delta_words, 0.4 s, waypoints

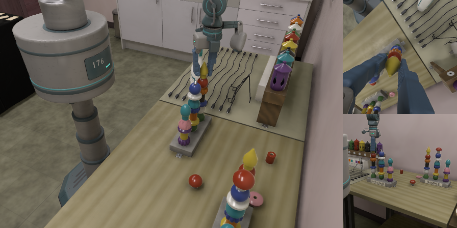R 137 479 851, -1 100 0, 98 1 20, 31. Base. Camera 731, 0 62 78, 100 0 0

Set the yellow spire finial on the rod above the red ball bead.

R down 1 near 13 tipnear 1 cw 49 tipright 1 close 31 B500500500
